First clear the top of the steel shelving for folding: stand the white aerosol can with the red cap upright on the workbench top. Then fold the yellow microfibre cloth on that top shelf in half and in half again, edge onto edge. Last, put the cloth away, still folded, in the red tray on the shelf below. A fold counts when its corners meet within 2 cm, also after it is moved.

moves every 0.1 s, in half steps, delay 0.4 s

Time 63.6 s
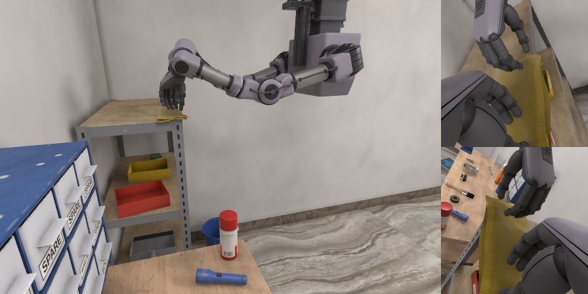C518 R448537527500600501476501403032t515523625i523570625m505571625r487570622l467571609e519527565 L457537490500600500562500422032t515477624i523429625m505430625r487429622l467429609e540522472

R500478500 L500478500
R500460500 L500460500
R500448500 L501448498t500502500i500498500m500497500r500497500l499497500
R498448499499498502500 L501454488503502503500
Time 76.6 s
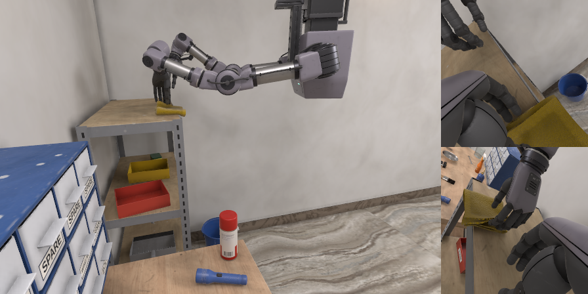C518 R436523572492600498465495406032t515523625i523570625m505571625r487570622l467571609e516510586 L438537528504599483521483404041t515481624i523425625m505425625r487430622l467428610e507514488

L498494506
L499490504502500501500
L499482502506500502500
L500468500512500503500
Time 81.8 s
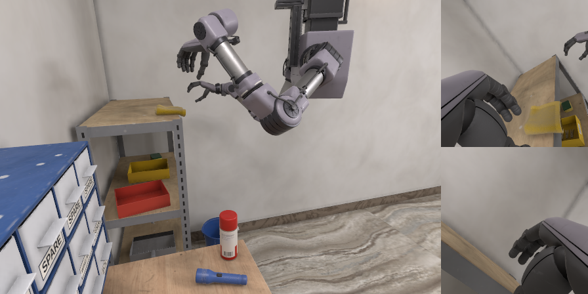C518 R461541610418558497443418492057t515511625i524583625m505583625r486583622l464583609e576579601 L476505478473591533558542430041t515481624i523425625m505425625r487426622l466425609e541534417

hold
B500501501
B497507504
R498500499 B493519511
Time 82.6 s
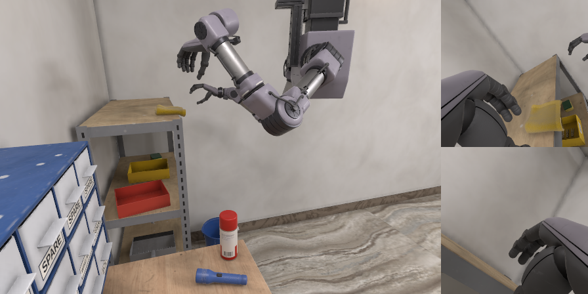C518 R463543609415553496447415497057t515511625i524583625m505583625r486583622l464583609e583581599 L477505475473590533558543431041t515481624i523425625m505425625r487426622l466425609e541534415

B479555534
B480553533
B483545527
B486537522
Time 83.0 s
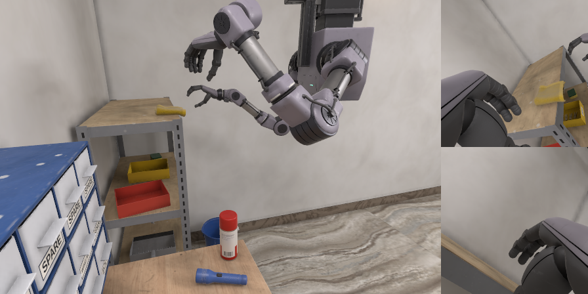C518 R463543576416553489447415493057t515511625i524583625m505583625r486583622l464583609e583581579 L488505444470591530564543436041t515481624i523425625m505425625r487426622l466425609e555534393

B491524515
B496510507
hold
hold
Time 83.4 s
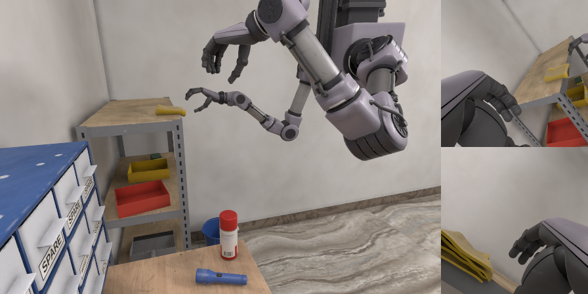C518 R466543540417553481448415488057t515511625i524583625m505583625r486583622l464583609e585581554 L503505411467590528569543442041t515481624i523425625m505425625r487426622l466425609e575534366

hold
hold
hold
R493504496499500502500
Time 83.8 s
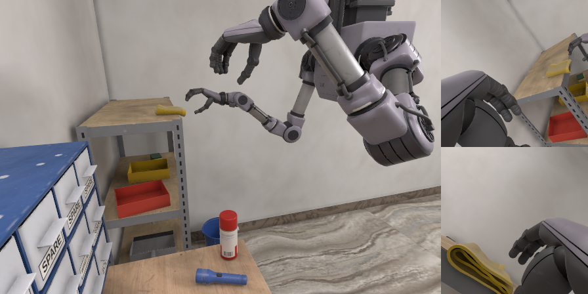C518 R467543534418553480449415487057t515511625i524583625m505583625r486583622l464583609e587581546 L507505405467590527570543443041t515481624i523425625m505425625r487426622l466425609e582535358

R483510493498500506500
R472518488497500512500
R463524483498500514500
R459522482496498513500
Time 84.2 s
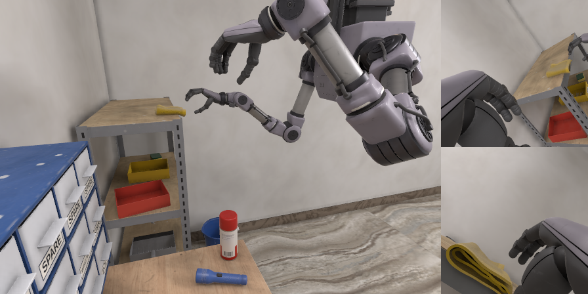C518 R466543534418553479449415487057t515511625i524583625m505583625r486583622l464583609e587581547 L506505405467591527570543443041t515481624i523425625m505425625r487426622l466425609e582534358

R459514484497498510500
R462508489
R465504490
R475500493
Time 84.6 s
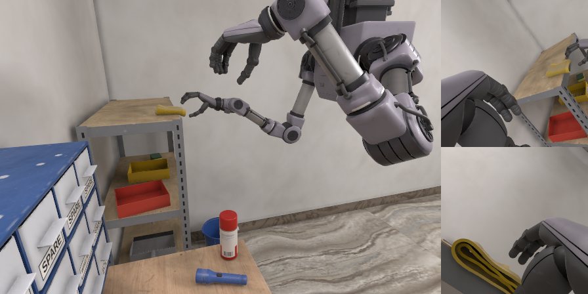C518 R460547530414545478456411489057t515511625i524583625m505583625r486583622l464583609e585581543 L506505405467591527570542443041t515481624i523425625m505425625r487426622l466425609e582534358

R485498496t500503500i500498500m500498500r500498500l500498500
R494498498t500506500i500495500m500495500r500495500l501495500
R500496500m500495500l501495500
R502494501t500505500i500495500m500495500r500495500l501495500
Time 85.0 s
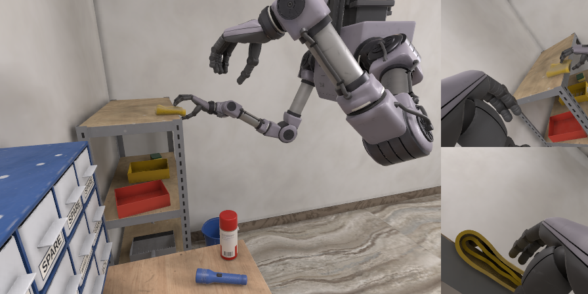C518 R452548528412543477459410489057t515511625i524583625m505583625r486583622l464583609e579580540 L506505405467591527570543443041t515481624i523425625m505425625r487426622l466425609e582534358

R502494501t500504500i500495500m500495500r500495500l501495500
R504494501t500504500i500495500m500495500r500495500l501495500
R504494501t500504500i500495500m500495500r500494500l501495500
R502494501t500504500i500495500m500495500r501494500l501495500
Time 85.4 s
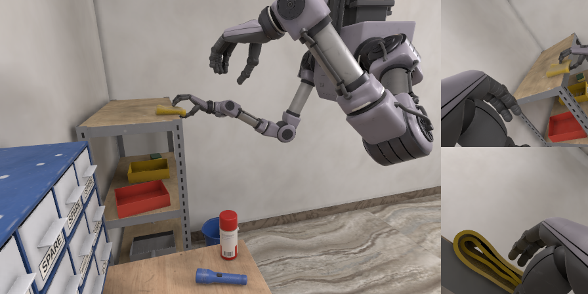C518 R451548527412543477459410489047t515516625i523578625m505578625r486578622l465578609e577579539 L506505405467591527570543443041t515481624i523425625m505425625r487426622l466425609e582534358

R502494501t500505500i500495500m500495500r501494500l501495500
R504494501t500505500i500495500m500495500r501494500l501495500
R504494501t500505500i500495500m500495500r501494500l501495500
R502496501t500505500i499495500m500495500r501494500l501495500
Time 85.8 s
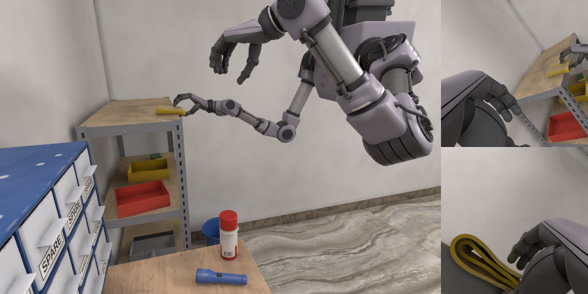C518 R451546528413543477459410489037t515521625i523572625m505572625r487572622l467572609e577579539 L506505405467591527570543443041t515481624i523425625m505425625r487426622l466425609e582534358

R502498501t500505500i499495500m500495500r501494500l501495500
Rt500505500i499495500m500495500r501494500l501495500
R502504501t500505500i499494500m500495500r501494499l501495500
R502506501t500506500i499494500m500495500r501494499l501495500
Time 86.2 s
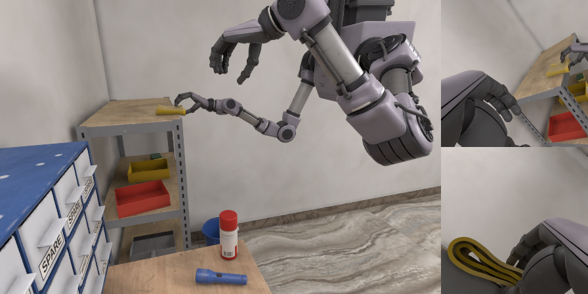C518 R452545528413543477459410489025t515526625i522566625m505566625r488564622l468566609e577579539 L506505405467591527570543443041t515481624i523425625m505425625r487426622l466425609e582534358

R502506501t500506500i499494500m500494500r501494500l501495500
R500506500t500507499i499493499m500494499l501495500
R500508500t500508499i499492499m500493499r500495500l501495500
Rt500504499i499492499m500493499r501494499l501495500
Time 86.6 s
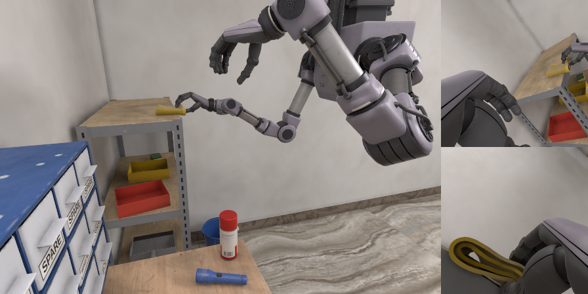C518 R452545528412543477459410489014t515531625i522560626m505560626r488557622l469560609e578579539 L506505405467591527570543443041t515481624i523425625m505425625r487426622l466425609e582534358

R502506501500500500500i500497499m500493499l501495500
Rt501511497i499493497m500496498l501495500
R500504500t502521494i499489496m500495497
R500500500t502528490i499485494m500493495r500497499
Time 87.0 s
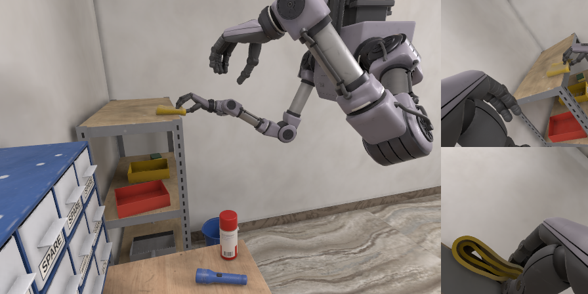C518 R452546528412542477459409489009t515533626i521557627m505556627r489552622l470554609e578579540 L506505405467591527570543443041t515481624i523425625m505425625r487426622l466425609e582534358

R500496500t503528490i499484494m500491496
R502488501
R502480501m500491496
R502474501
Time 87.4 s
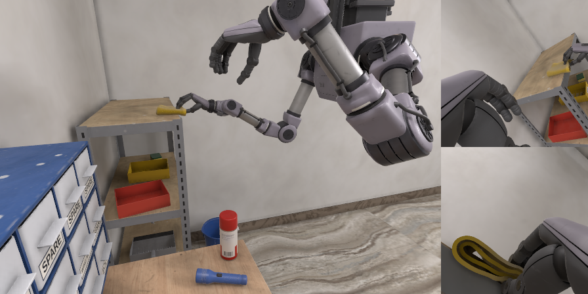C518 R453546528412542477459409489007t515534625i521556627m505556627r489550622l472549610e579579540 L506505405467590527570543443041t515481624i523425625m505425625r487426622l466425609e582534358

R500472500
R500476500
R500484500
R500492500
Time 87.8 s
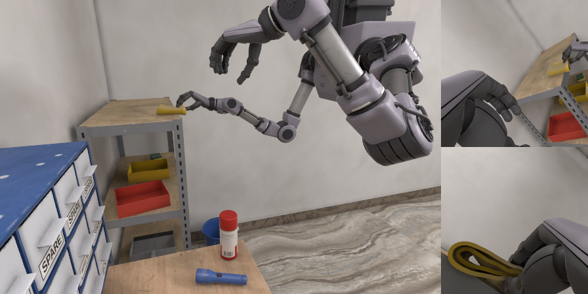C518 R453543528412542477459409489006t515535625i521556627m505556627r489549622l472548609e578579540 L506505405467591527570543443041t515481624i523425625m505425625r487426622l466425609e582534358

hold
hold
hold
R512498501
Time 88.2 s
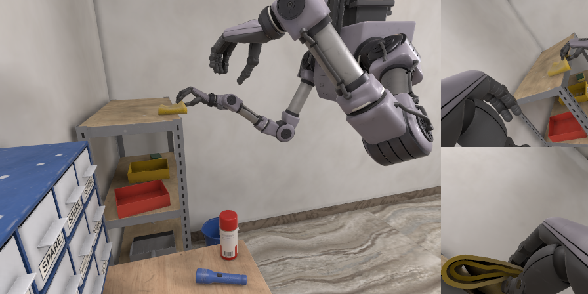C518 R453539528412543477459410489006t515535625i521556627m505556627r489548622l472548609e576578539 L506505405467591527570543443041t515481624i523425625m505425625r487426622l466425609e582534358

R524494505
R541488510
R554482514
R564482517
R566482517
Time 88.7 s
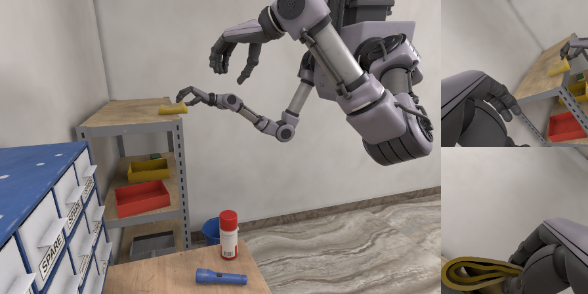C518 R454538528412542477459409489006t515535625i521556627m505556627r489548622l472548609e576579540 L506505405467590527570543443041t515481624i523425625m505425625r487426622l466425609e582534358

R560486515
R549500510502498499500
R525530501504492495500
R500558494507488492500
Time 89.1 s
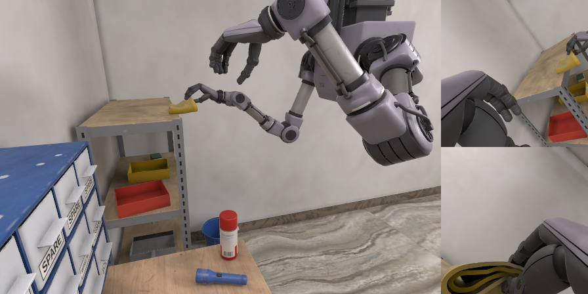C518 R465535531412543477459409489006t515535625i521556627m505556627r489548622l472548609e584581544 L506505405467591527570543443041t515481624i523425625m505425625r487426622l466425609e582534358

R485578487507488490500
R479588486507488490500
R481592486507488490500
R486592490505488489500
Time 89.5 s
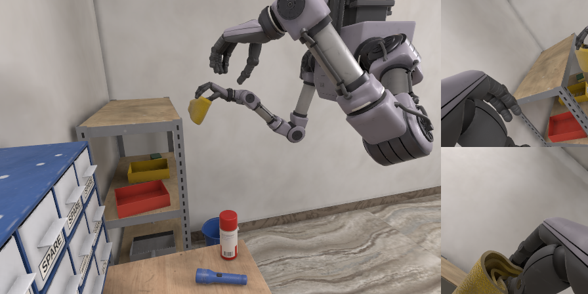C518 R475536533414544476458410487006t515535625i521556627m505556627r489548622l472548609e593582550 L507505405467591527570542443041t515481624i523425625m505425625r487426622l466425609e582534358

R490592493503488488500
R493592496503490490500
R497586497502492492500
R500588500502494492500
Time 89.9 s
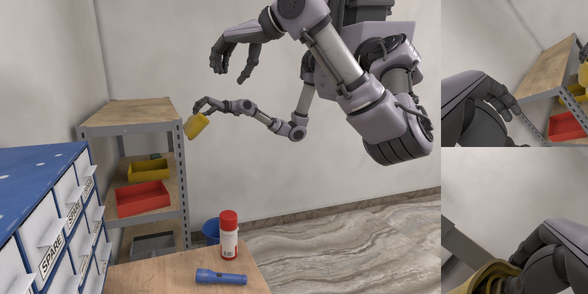C518 R471555530420552471453415478006t515535625i521556627m505556626r489548622l472548609e595582553 L506505405467591527570542443041t515481624i523425625m505425625r487426622l466425609e582534358

R503586503502496492500
R507584506500498492500
R508582509500498492500i499484494
R510574509500500492500
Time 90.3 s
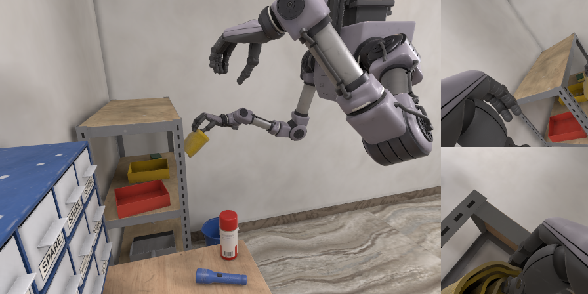C518 R470575528426558467449419473006t515535625i521555627m505555626r489548622l472548609e597582556 L506505405467591527570542443041t515481624i523425625m505425625r487426622l466425609e582534358

R508554509
R505536506499500496500
R501518504
hold
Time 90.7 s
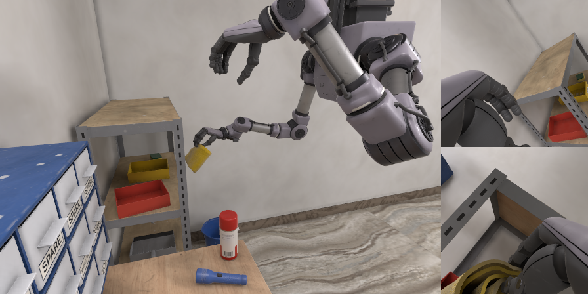C518 R471594530430562465445422471006t515535625i521555627m505555626r489548622l472548609e599581559 L507505405467591527570542443041t515481624i523425625m505425625r487426622l466425609e582534358

hold
hold
hold
hold
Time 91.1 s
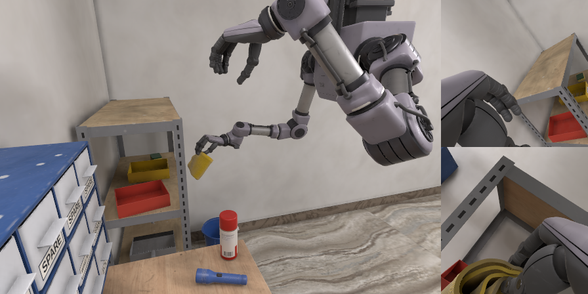C518 R472602531431564465443423471006t515535626i521555627m505555626r489548622l472548609e599581561 L506505405467591527570543443041t515481624i523425625m505425625r487426622l466425609e582534358

hold
B504499500
B515499502
B529498504
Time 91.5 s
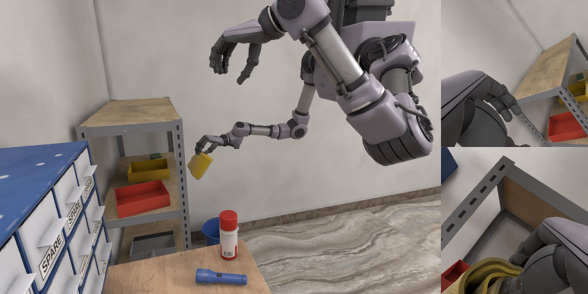C518 R472602531432564466442423471006t515535626i521555627m505555626r489548622l472548609e599581561 L506505405467591527570543443041t515481624i523425625m505425625r487426622l466425609e582534358

B543497507
B552496508
B558496508
B560496509
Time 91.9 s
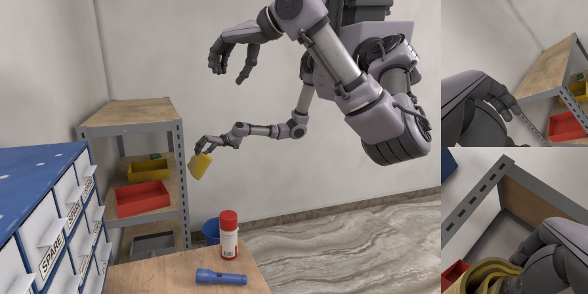C518 R471603531432564465442424471006t515535626i521555627m505555626r489548622l472548609e597581561 L505505405467591527571542443041t515481624i523425625m505425625r487426622l466425609e580534358

B559496509
B553497508
B544497506
B531498505
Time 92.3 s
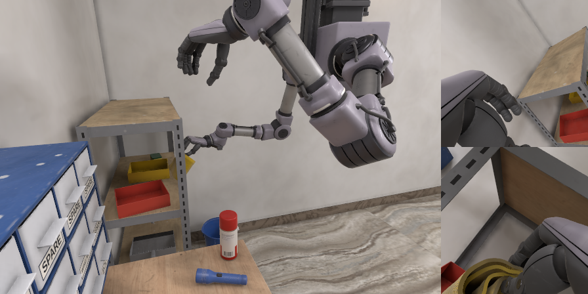C518 R448602526432564464443423470006t515535626i521555627m505555626r489548622l472548609e574581559 L485505402466590526572543445041t515481624i523425625m505425625r487426622l466425609e561534356

B518499503
hold
hold
hold
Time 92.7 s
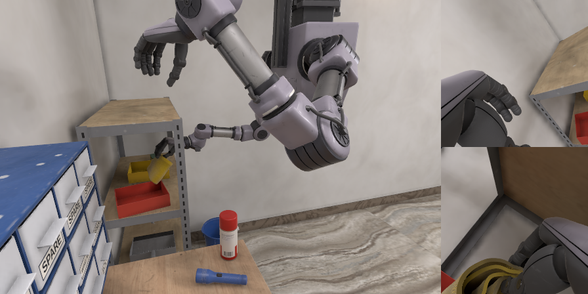C518 R423602521433564462444423469006t515535626i521555627m505555626r489548622l472548609e549581557 L463505397466590525573543447041t515481624i523425625m505425625r487426622l466425609e541534354

hold
hold
hold
hold
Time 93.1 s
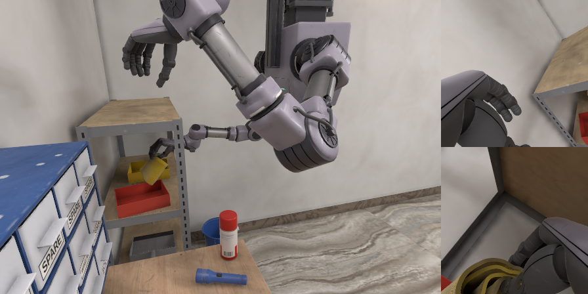C518 R419602520434564462444423468006t515535626i521555627m505555626r489548622l472548609e544581556 L460505396466591525573542447041t515481624i523425625m505425625r487426622l466425609e537534353

hold
hold
hold
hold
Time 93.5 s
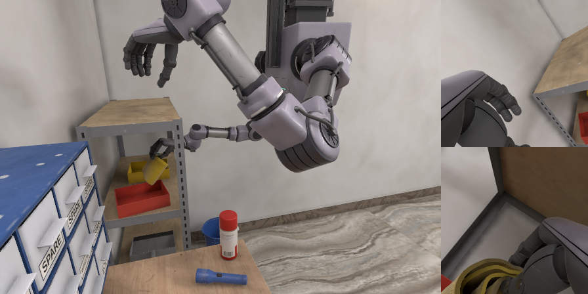C518 R419602520433564462444423468006t515535626i521555627m505555626r489548622l472548609e544581556 L460505396466591525573543447041t515481624i523425625m505425625r487426622l466425609e537534353

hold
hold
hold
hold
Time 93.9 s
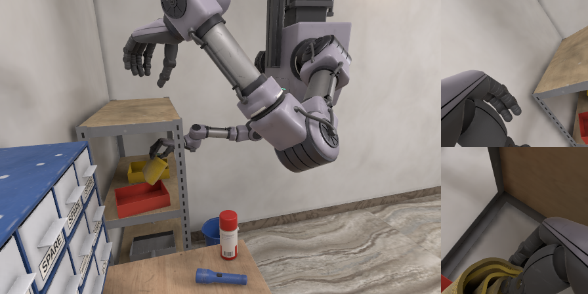C518 R419602520433564462444423468006t515535626i521555627m505555626r489548622l472548609e544581556 L460505396466591525573543447041t515481624i523425625m505425625r487426622l466425609e537534353

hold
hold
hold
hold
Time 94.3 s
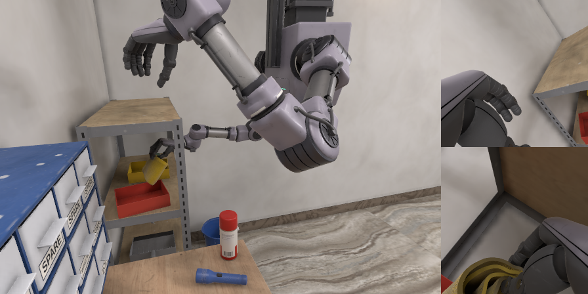C518 R419602520433564462444423468006t515535626i521555627m505555626r489548622l472548609e544581556 L460505396466591525573543447041t515481624i523425625m505425625r487426622l466425609e537534353

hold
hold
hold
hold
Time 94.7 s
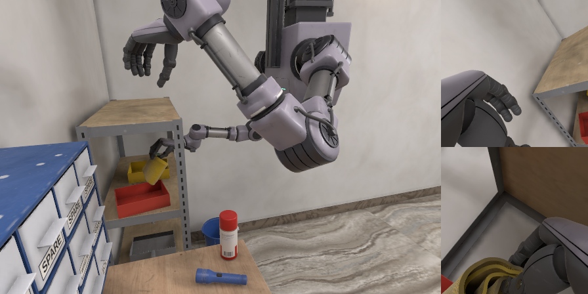C518 R419602520433564462444423468006t515535626i521555627m505555626r489548622l472548609e544581556 L460505396466591525573543447041t515481624i523425625m505425625r487426622l466425609e537534353

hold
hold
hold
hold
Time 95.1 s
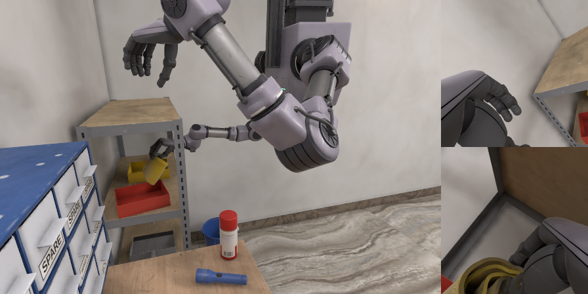C518 R419602520433564462444423468006t515535626i521555627m505555626r489548622l472548609e544581556 L460505396466591525573543447041t515481624i523425625m505425625r487426622l466425609e537534353

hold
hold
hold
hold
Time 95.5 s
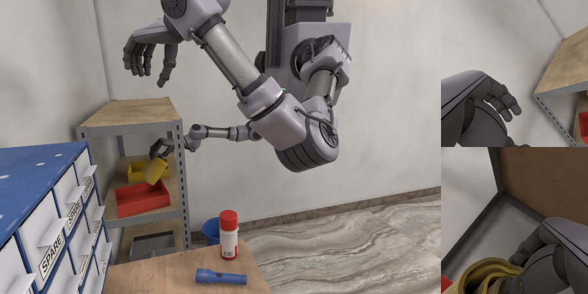C518 R419602520433564462444423468006t515535626i521555627m505555626r489548622l472548609e544581556 L460505396466591525573543447041t515481624i523425625m505425625r487426622l466425609e537534353

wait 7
R492500491
R483502480501500498500
R469504464503500497500
R460506451504500495500
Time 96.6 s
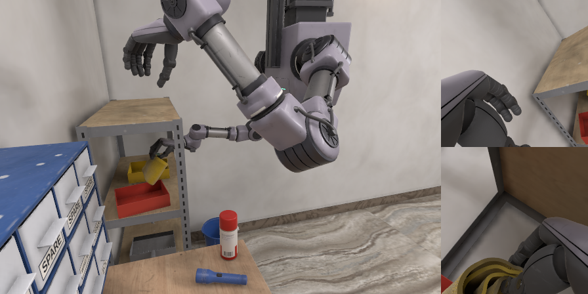C518 R419602520433564462444423468006t515535626i521555627m505555626r489548622l472548609e544581556 L460505396466591525573543447041t515481624i523425625m505425625r487426622l466425609e537534353

R452506442504500493500
R450508442504500493500
R452510442504500493500
R454512443504500493500
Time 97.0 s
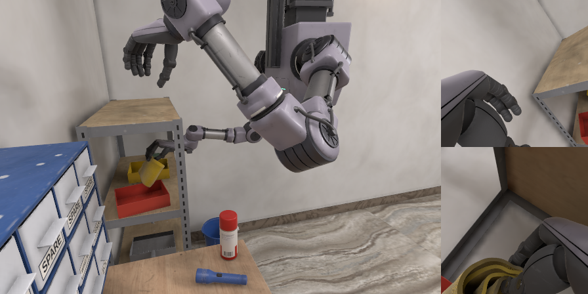C518 R414603514435566463443425467006t515535626i521555627m505555626r489548622l472548609e540582551 L460505396466591525573543447041t515481624i523425625m505425625r487426622l466425609e537534353

R459516446507500492500
R464522452507502492500
R469526456505502489500
R474530461506500487500
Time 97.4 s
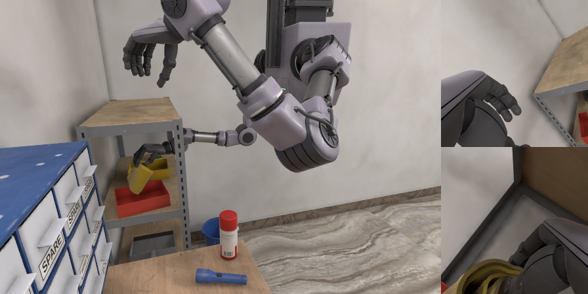C518 R404605502438570464439429465006t515534626i521555627m505555626r489548622l472548609e529581536 L460505396466591525573543447041t515481624i523425625m505425625r487426622l466425609e537534353

R480534469508500488500
R487536480507500490500
R498540493507500490500
R505542504507500490500
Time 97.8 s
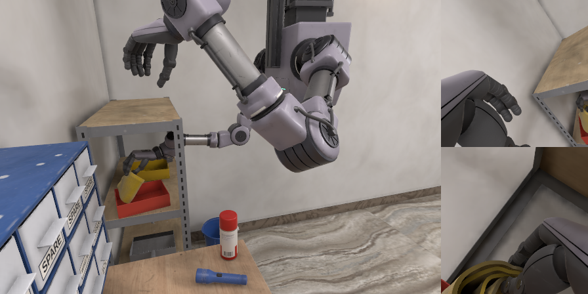C518 R397610491443576467434435463005t515534626i521554626m505555626r489548622l472548609e520577525 L460505396466591525573542447041t515481624i523425625m505425625r487426622l466425609e537534353

R513536512505500491500
R517532520505500491500
R519530522505500491500
R520528523505500491500
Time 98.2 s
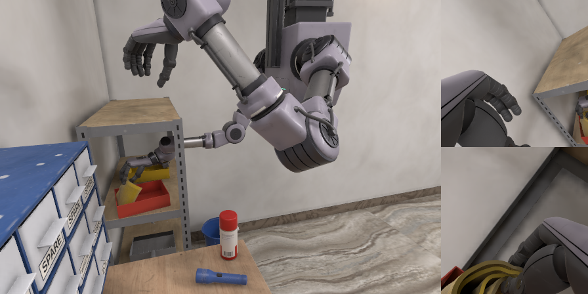C518 R395619488450582471429442460005t515534626i521554626m505555626r489548622l472548609e513573521 L460505396466591525573543447041t515481624i523425625m505425625r487426622l466425609e537534353

R522526523505500491500
R522524525507500492500
R522524525507500492500
R522524523505500491500
